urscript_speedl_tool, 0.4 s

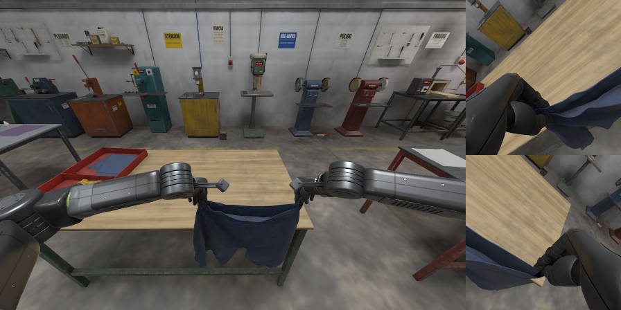R 233 434 371, 0 100 0, -6 0 100, 0, tips 10 50 122, 21 45 124, 1 55 128, -13 47 122, -28 49 109. L -106 434 367, 0 100 0, -4 0 -100, 0, tips 16 -39 125, 22 -51 126, 3 -48 125, -12 -47 122, -27 -49 109. Base. Camera 1497, 0 54 84, 100 0 0

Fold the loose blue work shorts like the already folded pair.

speedl(in_tool([-0.001, 0.001, 0.000, 0.00, 0.00, 0.00]), a=5) # right
rq_move(255) # right
set_thumb([0.000, 0.000, 0.000]) # right
set_index([0.000, 0.000, 0.000]) # right
set_middle([0.000, 0.000, 0.000]) # right
set_ring([0.000, 0.000, 0.000]) # right
set_little([0.000, 0.000, 0.000]) # right
speedl(in_tool([0.000, -0.003, 0.001, 0.00, 0.00, 0.00]), a=5) # left
rq_move(255) # left
set_thumb([0.000, 0.000, 0.000]) # left
set_index([0.000, 0.000, 0.000]) # left
set_middle([0.000, 0.000, 0.000]) # left
set_ring([0.000, 0.000, 0.000]) # left
set_little([0.000, 0.000, 0.000]) # left
set_base([0.000, 0.000, 0.000])
